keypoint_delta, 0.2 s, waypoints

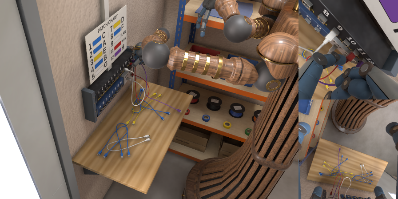R 384 662 1341, 13 97 -21, -71 -5 -70, 195, tips 0 -110 179, 109 0 179, 0 109 179, -109 0 179. L -35 924 1374, -49 82 29, -78 -56 27, 0, tips 0 -21 147, 20 0 178, 0 25 104, -19 0 179. Base. Camera 1254, 3 66 75, 100 -5 0

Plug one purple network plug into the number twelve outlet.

R500500500t500500500i500500500m500500500r500500500 L498502500500499501500499501t500495496i500500500m500501507r500500500 B500500500
